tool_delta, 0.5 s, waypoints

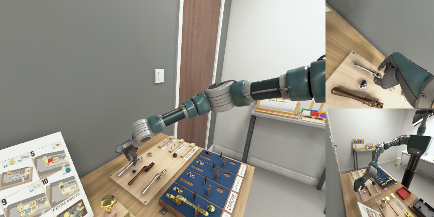R -140 447 591, 11 98 14, -76 0 65, 13, tips 15 27 124, 15 66 125, 6 43 74, -10 40 66, -21 39 60. Base. Camera 484, 0 30 95, 100 -1 0

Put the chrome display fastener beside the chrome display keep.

R501500507500500500492t500506500i500495500m500500499r500500500l500500500
